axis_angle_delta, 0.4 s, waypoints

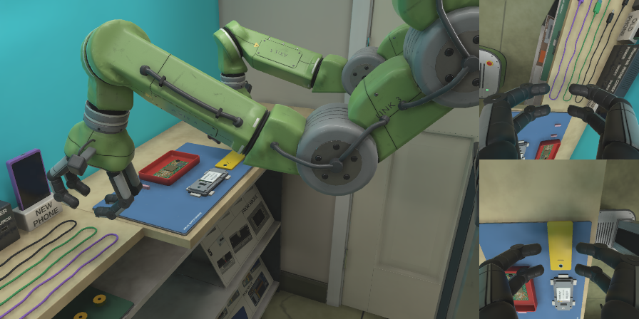R 460 -174 900, 2 1 -100, -100 0 -2, 47, tips 18 -32 131, 18 31 131, -18 31 130, -18 -31 131. L 476 293 977, 32 8 -95, 90 28 32, 25, tips 18 21 131, 18 -21 131, -18 -20 131, -18 21 131. Camera 13 702 1325, 40 -81 -43, -90 -43 -2

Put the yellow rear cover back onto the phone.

right position: -0.1 0.6 -4.2; rotation: -0.37 0.90 -0.23 1.6; thumb: 0.0 0.0 0.0; index: 0.0 0.0 0.0; middle: 0.0 0.0 0.0; ring: 0.0 0.0 0.0
left position: -0.1 0.0 0.0; index: 0.0 0.0 0.0; middle: 0.0 0.0 0.0; ring: 0.0 0.0 0.0
